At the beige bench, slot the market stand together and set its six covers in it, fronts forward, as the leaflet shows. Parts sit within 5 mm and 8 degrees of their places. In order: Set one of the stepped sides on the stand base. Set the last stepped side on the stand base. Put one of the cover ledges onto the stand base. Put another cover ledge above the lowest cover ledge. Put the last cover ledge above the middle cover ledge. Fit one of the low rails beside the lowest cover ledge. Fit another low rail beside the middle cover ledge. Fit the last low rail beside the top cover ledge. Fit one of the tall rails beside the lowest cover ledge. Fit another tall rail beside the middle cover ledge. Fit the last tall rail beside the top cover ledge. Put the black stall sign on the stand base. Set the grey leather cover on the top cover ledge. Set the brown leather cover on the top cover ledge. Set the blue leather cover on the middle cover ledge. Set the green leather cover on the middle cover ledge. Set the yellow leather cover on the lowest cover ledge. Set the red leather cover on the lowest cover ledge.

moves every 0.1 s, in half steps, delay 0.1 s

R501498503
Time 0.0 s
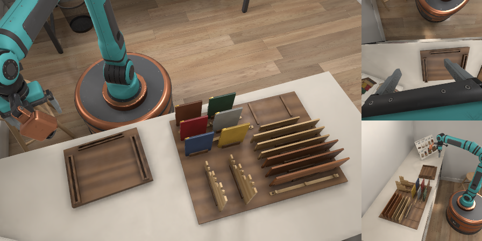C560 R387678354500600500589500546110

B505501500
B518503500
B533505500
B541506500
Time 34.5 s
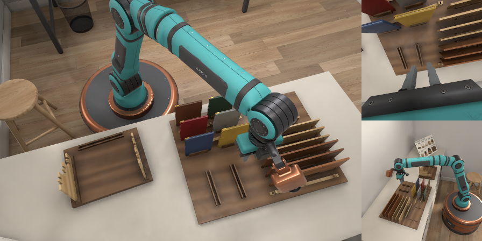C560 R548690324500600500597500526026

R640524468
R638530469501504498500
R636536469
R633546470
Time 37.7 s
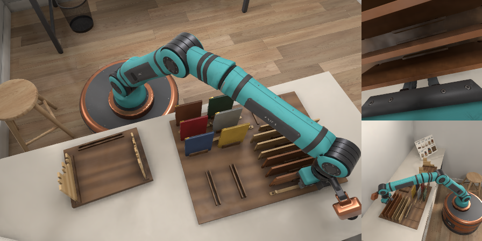C560 R599730315500600499597500524022

hold
hold
R497496501500500500478
hold
hold
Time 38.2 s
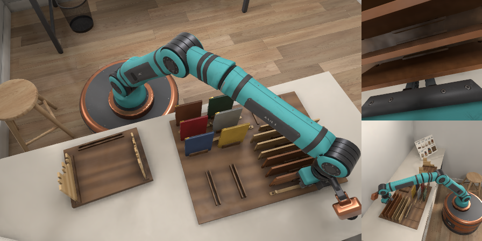C560 R599730315500600499597500524005

hold
R497484501
R497460501
R497426501
R497392501
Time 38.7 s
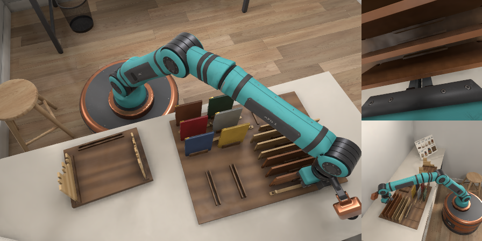C560 R599728315500600499597500524004

R490368503
R476358505
R453362509
R428374514
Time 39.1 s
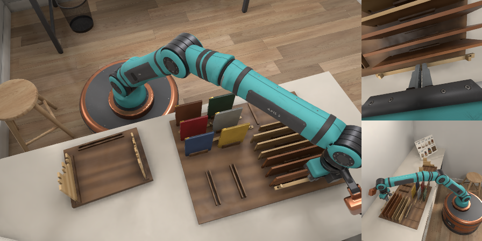C560 R598707316500600499597500524004

R403390517500498500500
R384406520
R372424524
R365440525500498500500
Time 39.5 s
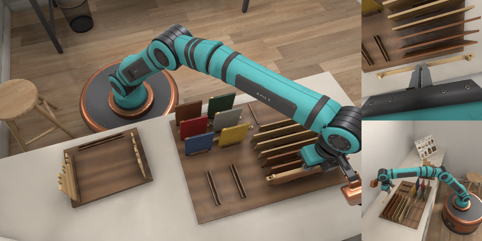C560 R586692318500600499597500524004

R358454525
R356464526499498502500
R351472526499498502500
R351478526
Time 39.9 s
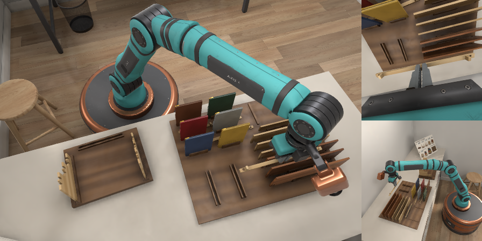C560 R561683322500600499597500525004

R351482526500496500500
R351488526
R351490526
R351494528499498502500
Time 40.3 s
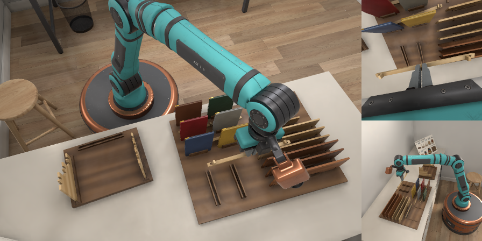C560 R541681325500600499596500527004

R351494528
R351494528499496502500
R351494526
R351496526
